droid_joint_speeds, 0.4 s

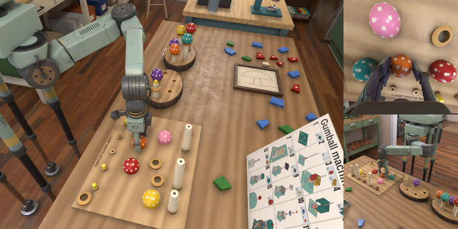R joints -51 105 89 128 78 82 98, 593 -87 28, 0 0 -100, 11 -99 0, 54. Torso joints 590. Base. Camera 759 -581 689, -7 70 -71, 99 15 5

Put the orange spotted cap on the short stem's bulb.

[-0.04, 0.07, -0.17, -0.03, -0.16, 0.09, 0.05, 0.59, 0.000, 0.000, 0.000, 0.000]
